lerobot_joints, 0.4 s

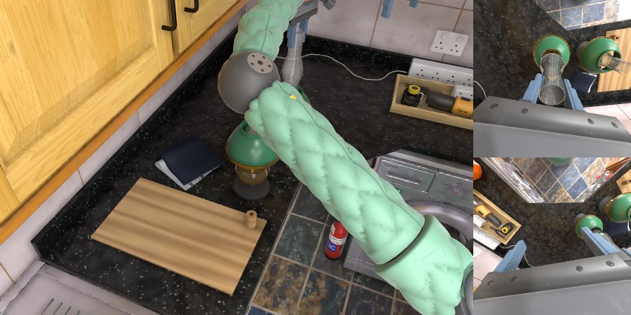R joints 140 48 -114 102 -56 98 -131, 688 -276 552, 0 0 -100, 0 100 0, 110. L joints 115 15 -99 74 -67 94 -112, 863 -63 441, 0 0 -100, -17 99 0, 40. Torso joints 717. Base. Camera 53 752 1027, 58 -43 -69, -59 -81 1
{"right_j1.pos": 140.1, "right_j2.pos": 48.3, "right_j3.pos": -114.1, "right_j4.pos": 101.9, "right_j5.pos": -56.3, "right_j6.pos": 98.4, "right_j7.pos": -130.8, "right_grip.pos": 100, "left_j1.pos": 114.5, "left_j2.pos": 14.7, "left_j3.pos": -98.6, "left_j4.pos": 73.7, "left_j5.pos": -66.9, "left_j6.pos": 94.3, "left_j7.pos": -112.1, "left_grip.pos": 36, "t1.pos": 717.2, "forward.pos": 0.0, "left.pos": 0.0, "turn_left.pos": 0.0}

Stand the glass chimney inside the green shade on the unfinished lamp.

{"right_j1.pos": 140.1, "right_j2.pos": 48.2, "right_j3.pos": -114.1, "right_j4.pos": 101.9, "right_j5.pos": -56.3, "right_j6.pos": 98.4, "right_j7.pos": -130.8, "right_grip.pos": 100, "left_j1.pos": 113.7, "left_j2.pos": 14.8, "left_j3.pos": -98.9, "left_j4.pos": 74.3, "left_j5.pos": -67.6, "left_j6.pos": 93.5, "left_j7.pos": -111.8, "left_grip.pos": 32, "t1.pos": 717.2, "forward.pos": -0.2, "left.pos": 0.0, "turn_left.pos": 0.0}
